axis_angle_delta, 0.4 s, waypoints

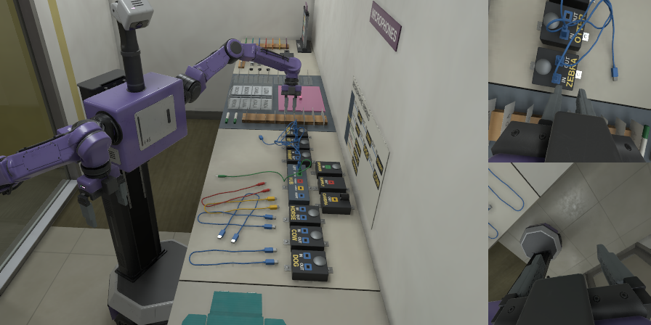R 346 -428 290, 0 0 -100, 0 -100 0, 94. L 332 703 124, 17 -36 -92, -88 -48 2, 28. Base. Camera 1071 -911 951, -45 71 -54, 85 53 0

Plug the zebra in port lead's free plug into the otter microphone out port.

right position: 0.0 0.0 0.0
left position: -3.5 -4.6 1.4; rotation: 0.75 0.64 0.17 23.1; gripper: 5.0
base: 0.0 0.0 0.0
